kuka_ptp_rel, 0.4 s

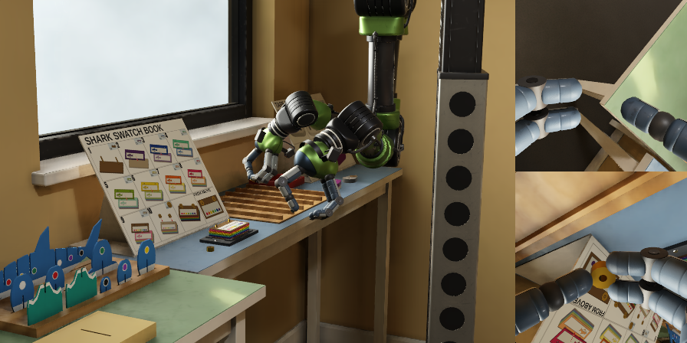R joints -54 -4 113 -46 -88 -81, 417 79 862, 35 30 -89, -72 69 -5, 9, tips 0 -15 129, 12 12 130, -12 12 130. L joints 85 -13 125 43 -63 109, 197 641 908, 14 50 -85, 87 35 35, 27, tips 0 23 129, 12 -22 131, -12 -22 131. Torso joints 614. Base. Camera -15 2164 1270, 19 -97 -18, -98 -20 0

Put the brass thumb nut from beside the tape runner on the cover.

R: PTP_REL {A1 -3.38, A2 19.13, A3 -21.62, A4 3.13, A5 -6.00, A6 -9.46}
R: GRIP(0.0)
L: GRIP(28.0)
